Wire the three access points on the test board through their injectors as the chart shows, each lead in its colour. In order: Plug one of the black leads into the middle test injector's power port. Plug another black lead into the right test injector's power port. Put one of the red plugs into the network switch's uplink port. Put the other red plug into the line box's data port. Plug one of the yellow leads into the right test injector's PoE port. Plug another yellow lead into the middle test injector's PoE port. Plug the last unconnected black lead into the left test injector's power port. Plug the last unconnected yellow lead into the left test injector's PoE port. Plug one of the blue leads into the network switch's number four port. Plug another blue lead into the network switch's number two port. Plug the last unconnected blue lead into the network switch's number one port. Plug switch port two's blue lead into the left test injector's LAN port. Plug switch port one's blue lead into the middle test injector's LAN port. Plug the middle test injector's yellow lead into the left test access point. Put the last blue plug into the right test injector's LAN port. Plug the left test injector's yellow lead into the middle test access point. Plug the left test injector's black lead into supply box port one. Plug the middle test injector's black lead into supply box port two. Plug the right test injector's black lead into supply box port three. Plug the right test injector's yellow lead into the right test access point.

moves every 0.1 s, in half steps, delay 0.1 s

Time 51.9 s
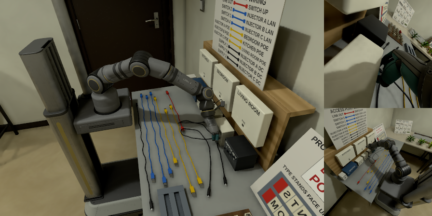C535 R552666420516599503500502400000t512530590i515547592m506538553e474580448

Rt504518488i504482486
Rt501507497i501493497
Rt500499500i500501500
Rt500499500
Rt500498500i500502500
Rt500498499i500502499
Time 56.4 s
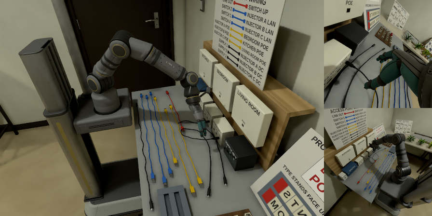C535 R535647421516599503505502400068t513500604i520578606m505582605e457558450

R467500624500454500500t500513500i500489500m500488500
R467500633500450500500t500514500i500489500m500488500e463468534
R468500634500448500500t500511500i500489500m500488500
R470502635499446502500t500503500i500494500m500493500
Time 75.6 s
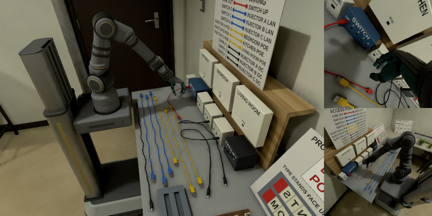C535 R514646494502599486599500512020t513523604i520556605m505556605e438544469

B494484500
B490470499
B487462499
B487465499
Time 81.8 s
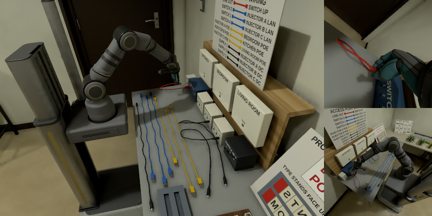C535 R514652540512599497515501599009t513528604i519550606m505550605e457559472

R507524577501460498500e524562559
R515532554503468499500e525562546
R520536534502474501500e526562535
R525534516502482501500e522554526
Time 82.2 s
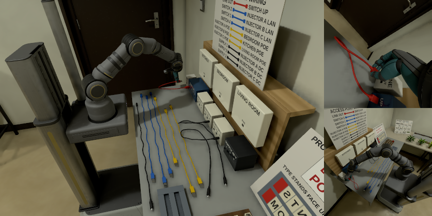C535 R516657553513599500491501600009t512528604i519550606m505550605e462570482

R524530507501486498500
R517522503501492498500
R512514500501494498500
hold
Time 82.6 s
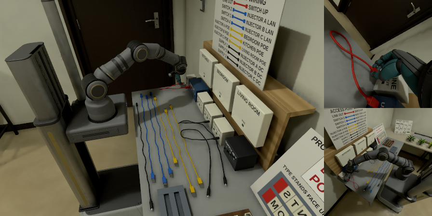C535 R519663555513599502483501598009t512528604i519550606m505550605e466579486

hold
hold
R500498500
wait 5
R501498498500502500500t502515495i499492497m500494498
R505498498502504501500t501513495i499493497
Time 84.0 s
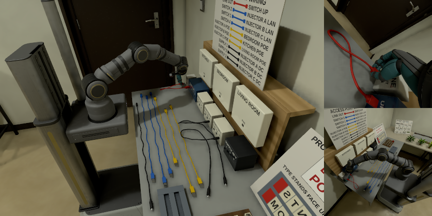C535 R521663555512599502485500599010t511527604i520549605m505550605e466581486

R509500500t502510497m500496498
R509500500
R509500500i499496499
R509498500
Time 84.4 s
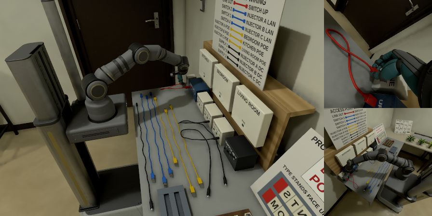C535 R522663556512599502485500599010t512527604i521549605m505550605e467582487

R507498499t501509498
R507498499
R507498499
R507498499
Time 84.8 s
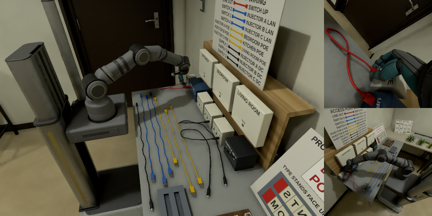C535 R524663556512599502485500599010t512527605i520550606m505551605e467584487

R507498499
R507498499
R507500499
hold
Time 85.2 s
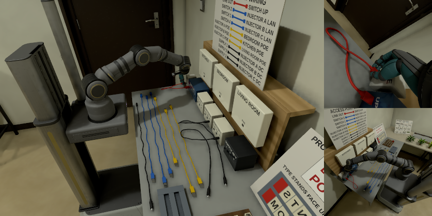C535 R525663556512599502485500599010t513527605i520550606m505550605e468585487

R501498498
R499498497
hold
hold
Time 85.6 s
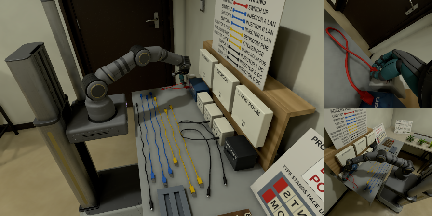C535 R525662556512599502485500599010t513527605i520550606m505550605e468585487

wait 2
Rt501512496i499493498m500495498
Rt503525489i497487495m499489495
R502500497t505537479i496480491m499482491
Rt506540474i495478489m498480489
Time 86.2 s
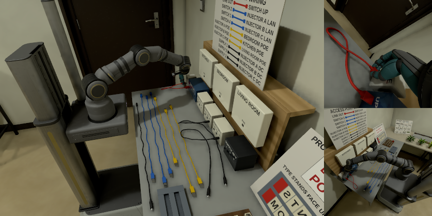C535 R525663556512599502485500599009t513528604i520550606m505550605e468585487

Ri496477488m499479488
hold
R502498497
R504498497
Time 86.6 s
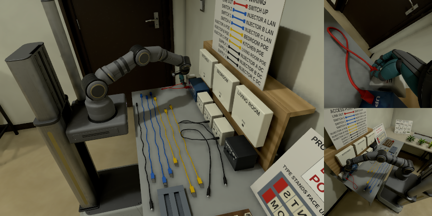C535 R525663556512599502485500599008t513529604i521550606m506550605e468585487

R506498497
R508500498
R511500497
R514500496
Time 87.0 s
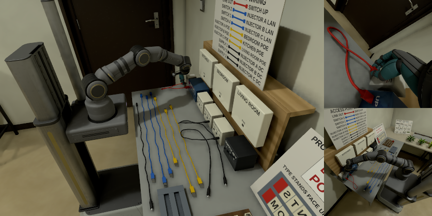C535 R525663556512599502485500599008t513530604i521550606m506550605e468585487

R515500497
R514500496
R515498497501502498500
R516500495
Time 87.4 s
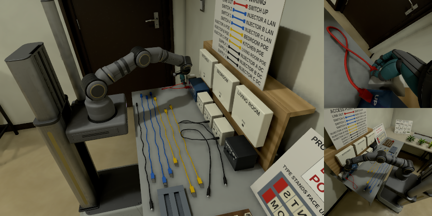C535 R526663556512599502485500599008t514530604i521550606m506550605e468587487

R519500495
R520500493
R522500494
R524500495
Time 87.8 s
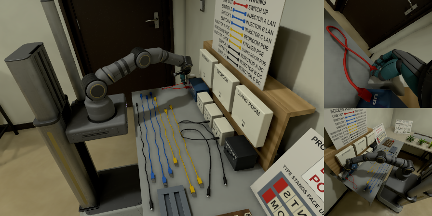C535 R527663556511599503485499599008t515530604i521550606m507550605e469588487

R525500493
hold
hold
hold
R513500493
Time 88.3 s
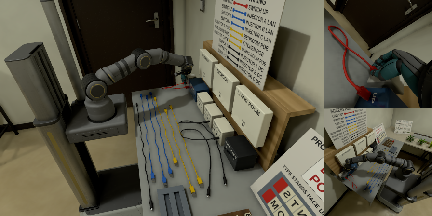C535 R528663556511599503485499599008t515530604i521550606m507551606e469590488

R508500493
R505500496
R500500496
hold
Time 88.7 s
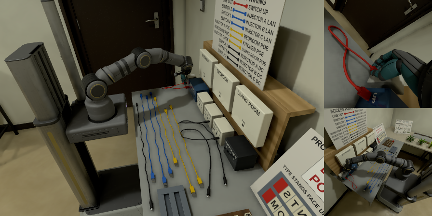C535 R528663556512599503485499599008t514530604i521550606m507551606e469588487

hold
hold
R500500496
R497498496
hold
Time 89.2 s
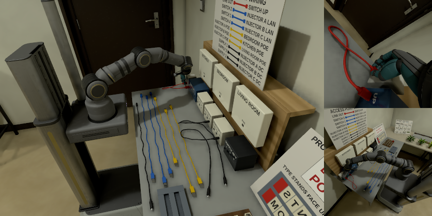C535 R527663556512599503486499599008t513530604i521550606m506551606e469587487

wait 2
Rt503522491i497488496m498488495
Rt501500500i500500501m500499500
Rt500499500i500501500m500501500
R499500497t500499499i500501499m501501499
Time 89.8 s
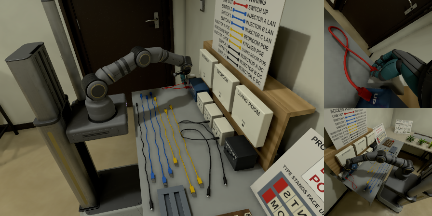C535 R527662556513599502486499599011t513528604i521552607m506552606e468587487

Rt500499499i500502499m500501499
Rt500498500i500502500m500502500
Rt500495501i500505500m500504500
Ri500503500
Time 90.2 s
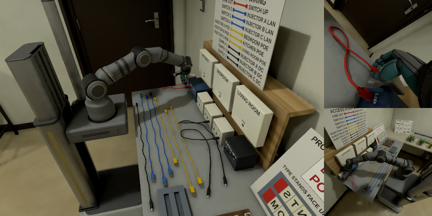C535 R527663556512599502486500599015t512527604i521554606m506554606e468587487

Rt500497500i500501499m500501499
Rt500499500m499499500
hold
Ri499500500
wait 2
R499494497
R497490498
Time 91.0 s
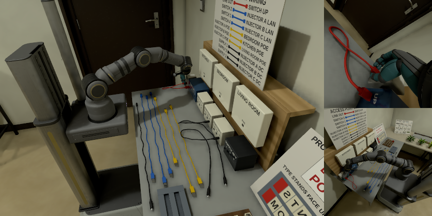C535 R527663556512599502486500599020t512523604i520556605m505555606e468587487

R490476497
R480462495
R464446491
R450436488
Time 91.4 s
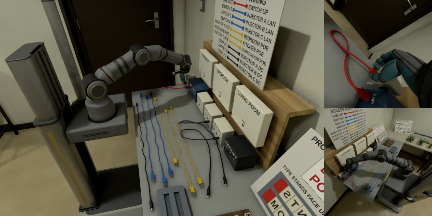C535 R525659555513599502486500599020t512523604i520556605m505555606e467583487

R441432487
R439438486
R453452490
R468470491
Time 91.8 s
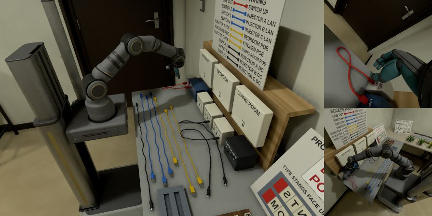C535 R515648554513599503486499599020t512523604i520556605m505555606e460568484

R487484495
hold
hold
hold
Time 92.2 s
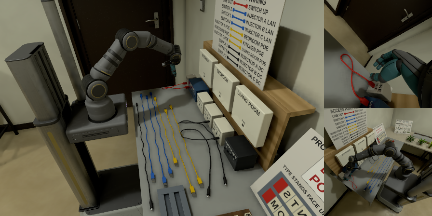C535 R511644553513599502486499599020t512523604i520556605m505555606e456564482

hold
hold
B500497500
B500487500
B500472500
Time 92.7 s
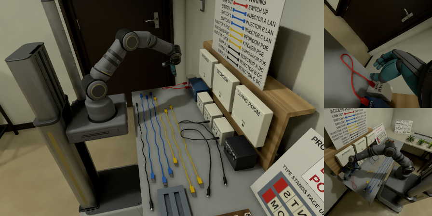C535 R511644552512599502486500599020t512523604i520556605m505555606e457564482

B500457500
B500447500
B500440500
B500437500
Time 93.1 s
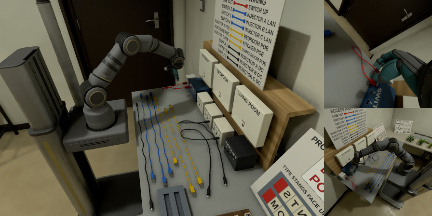C535 R515644534512599502486500599020t512523604i520556605m505555606e459564467

B500437499
B500443499
B500452500
R499500502 B500464500
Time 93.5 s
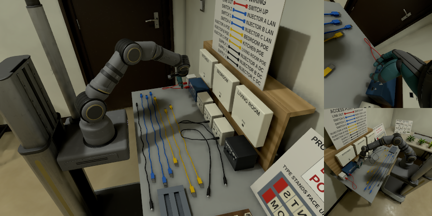C535 R519644510512599502486499599020t512523604i520556605m505555606e464564442

B499479500
hold
hold
hold
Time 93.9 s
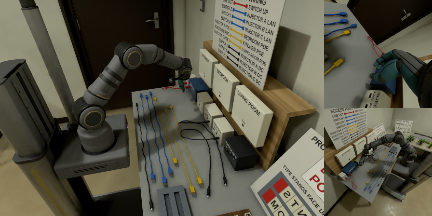C535 R520644502512599502486499599020t512523604i520556605m505555606e466564432

hold
hold
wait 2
R498498503502504501500
R496498516507516504500
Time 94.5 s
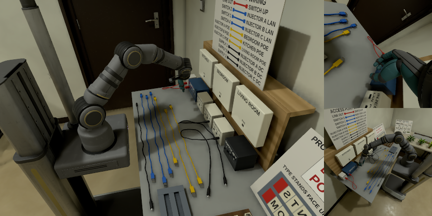C535 R520644503512599502486500599020t512523604i520556605m505555606e465564432

R491496532517534507500
R489496544523554513500
R485498547527572517500
R480504539527590525500
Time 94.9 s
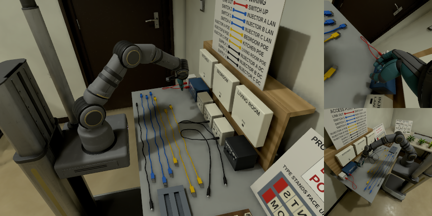C535 R519644508509599508504491600020t512523604i520556605m505555606e464562433

R477514517524602527500
R470526488517610530500
R464538459508610530500
R456546432499604527500
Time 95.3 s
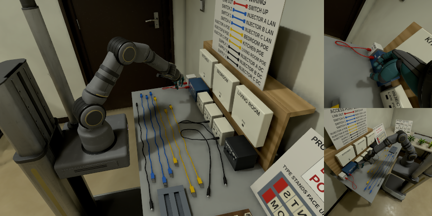C535 R515646513502598520562483577020t512523604i520556605m505555606e460559432

R452544418492592523500
R450538417487576515500
R459528431487556511500
R473518455490534506500
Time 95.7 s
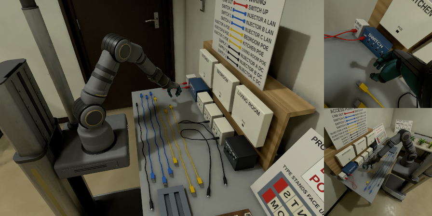C535 R506654500498598518596496528020t512523604i520556605m505555606e456555431

R488508477
hold
hold
hold
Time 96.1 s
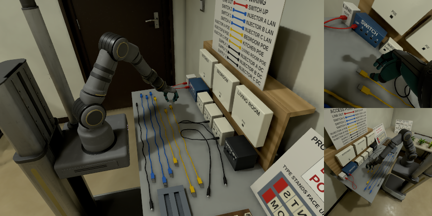C535 R503656494498599514599500513020t512523604i520556605m505555606e454554431

hold
hold
hold
R504498497
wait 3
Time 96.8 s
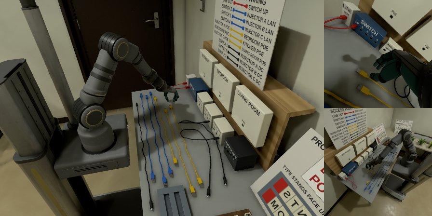C535 R503656494498599514599500513020t512523604i520556605m505555606e454554431

R500506500t500499500i500501500m500502499
R499514502500498500500
R499530506500494500500
R499542506500490500500m500501500
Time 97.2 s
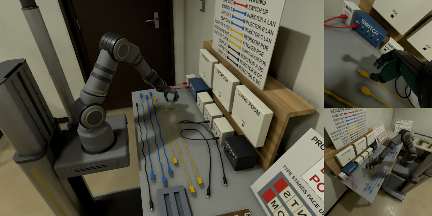C535 R503658494498599514599500514022t512522604i520556605m505557605e454555432

R499548506500490500500
R499546506502492501500
R501538503
R500530500
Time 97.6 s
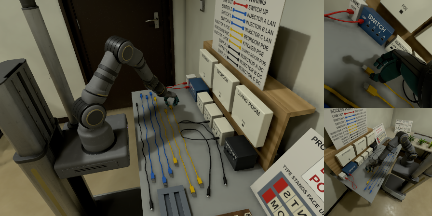C535 R503666496497599514598500520022t512522604i520557605m505557605e457559436

R501520498500500500500
R501512498
hold
hold
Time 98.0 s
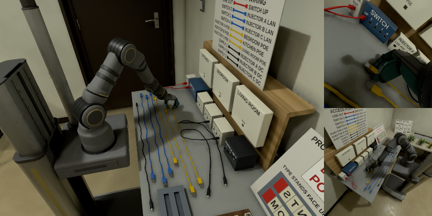C535 R503670496497599514598500520022t512522604i520557605m505557605e459562438

R501500498
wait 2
Rt501502500i500498500m500498500
Rt501505500i500496500m500496500
hold
Rt500504500i500496500m500496500
Rt500504500i500496500m500496500
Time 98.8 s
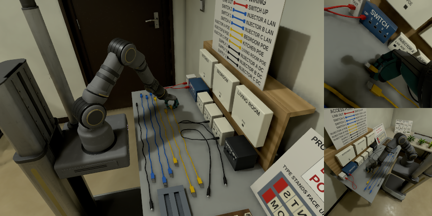C535 R503670496497599514598500520016t513526604i520554605m505554605e459562438

Ri500496500m500496500
Rt500499500i500501500m500496500
Rt500503499i500499500m500500499
Rt501508498i500497499m500499499
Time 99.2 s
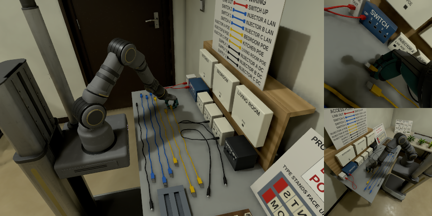C535 R503670496497599514598500520012t513526605i520551606m505551605e459562438

Rt501510497i500496499m500499499
Ri499496499m500497499
Ri499495499m500496499
Rt500507498
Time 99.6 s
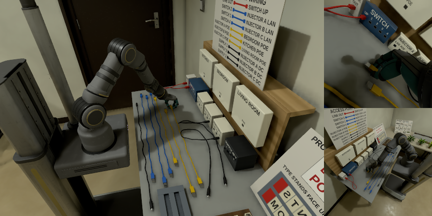C535 R503670496497599514598500520011t513528604i520551606m505552605e459562438

Ri499495498
hold
hold
R500494500t501512496i499494498m500494498
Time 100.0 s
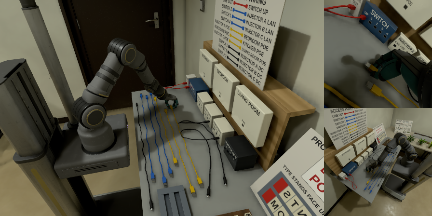C535 R503670496497599514598500520011t513528604i520551605m505551605e459562438

R500488500t502516494i499492497m499492496
R500474500500502500500t502517494i499491497
R501462503500504500500
R498450512500506500500m500493497
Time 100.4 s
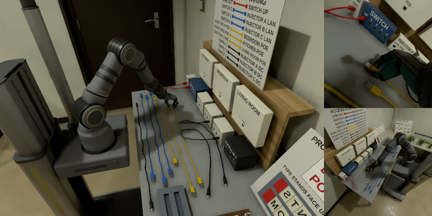C535 R503668496497599514598500520010t513529604i520551605m505551605e458561437

R495446525500506500500
R492448543
R490452559500504500500
R486464577500504500500
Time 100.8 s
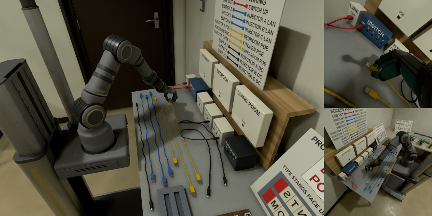C535 R502659500498599514599500516009t513529604i520550605m505551605e456558435

R483474591500506500500
R480484601500506500500
R481488599502508501500
R486490577502512501500
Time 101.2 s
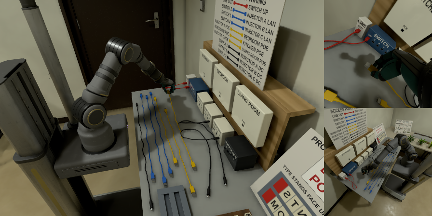C535 R499654516498599513599500513009t513529604i520550605m505551605e456563442

R497492542501518498500
R512490491501524498500e502508505
R525492448501530498500
R537492413502534501500
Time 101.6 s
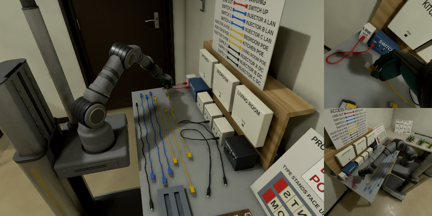C535 R498652526500599514600500503009t513529604i520550605m506551605e456569448

R544496401500534500500
R548498394500536500500
R546500393500536500500
R546498390500536500500
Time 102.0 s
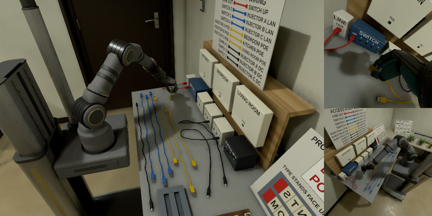C535 R505652509503599514598500482009t513529604i520550605m506551605e457563442

R543498391499538502500
R539498389497538501500
R538498388498540499500
R536500387498542499500e505482466
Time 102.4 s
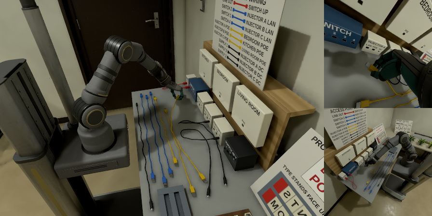C535 R513652490505599513591501459009t513529604i520550605m506551605e457558435

R533500388500542500500e507486467
R529500388499544502500e507486467
R525498386499544502500
R523498386500546500500
